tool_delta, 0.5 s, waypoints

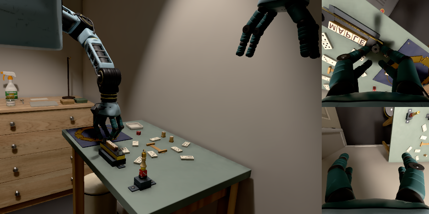R 228 -39 461, 0 100 0, -59 0 81, 112, tips 19 -66 131, 19 66 131, -19 66 131, -19 -66 131. L -181 282 794, 0 100 0, -92 0 40, 22, tips 19 19 131, 19 -19 131, -19 -15 130, -19 15 130. Base. Camera 343, 1 20 98, 100 -6 0

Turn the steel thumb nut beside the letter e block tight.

R499499501i500500500 L509516488500500390499t500500500i500501500m500497501r500503501 B500500501
